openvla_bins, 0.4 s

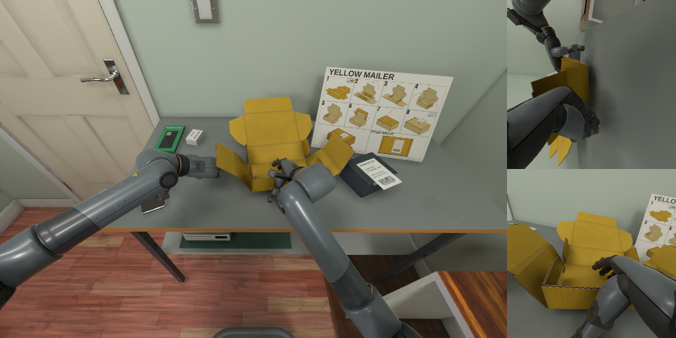R 67 41 660, -41 50 76, 23 -75 62, 96, tips 17 -22 117, 30 115 118, 6 116 120, -19 116 116. L -135 9 705, 10 1 99, -99 -1 10, 0, tips 16 -42 124, 24 -53 125, 6 -51 125, -13 -52 121. Base. Head 0 47. Camera 555, 0 -68 -73

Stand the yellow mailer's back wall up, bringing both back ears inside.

128 128 128 128 128 128 255 128 128 128 128 128 128 128 128 128 128 128 128 124 127 127 128 145 129 0 128 128 128 128 128 128 128 127 128 128 128 128 128 128 128 128 128
